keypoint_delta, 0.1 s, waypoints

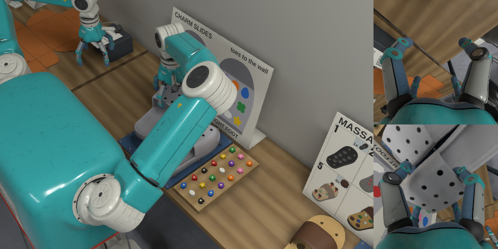R -50 914 982, 0 100 0, -80 0 61, 112, tips 0 -63 123, 48 0 125, 0 63 123, -48 0 125. L -311 918 1189, -1 100 0, 67 0 -75, 109, tips 0 61 123, 61 0 123, 0 -61 123, -61 0 123. Base. Camera 1075, -1 73 69, 100 1 0

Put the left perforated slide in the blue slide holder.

R490530520481500485519500515t500500500i498500500m500500500r502500500 L500500499497500504504499498t500501500i500500500m500500500r500500500 B500500499
